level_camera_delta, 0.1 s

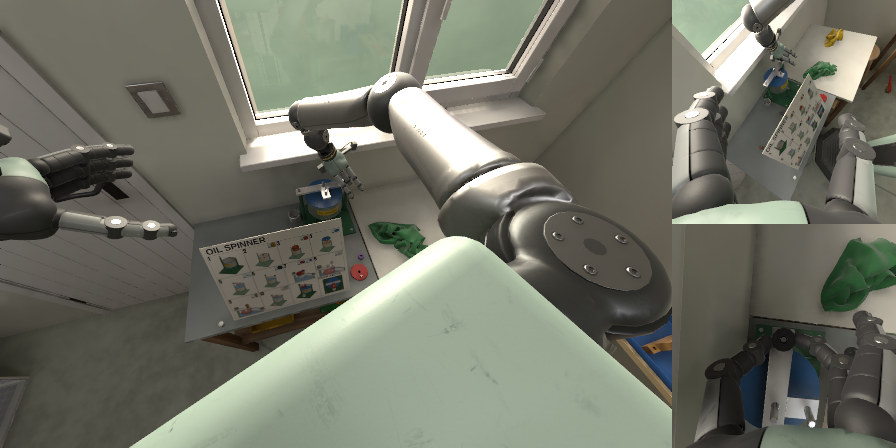R 40 625 620, 42 90 15, 44 -5 -90, 24, tips 0 -22 144, 23 82 143, 0 20 147, -23 82 143. L -290 255 219, 53 58 61, 65 18 -74, 126, tips 0 76 145, 23 -74 147, 0 -74 147, -23 -74 147. Base. Camera 840, 0 84 55, 100 0 0

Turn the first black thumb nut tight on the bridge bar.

R501499500495474507501t500499500i500501500m500500499r500501500 L501500500500500500500 B500500500
